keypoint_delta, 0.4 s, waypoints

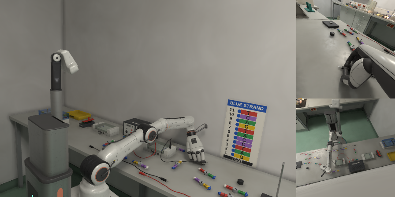R 417 722 1417, 36 93 -2, -8 1 -100, 0, tips 25 51 154, 26 78 156, 9 62 95, -14 58 85, -30 58 77. Base. Camera 720, 1 21 98, 100 -7 0

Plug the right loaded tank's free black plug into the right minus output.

R500494501500500503500500494t501508497i501492496m500501494r500502495l500501496
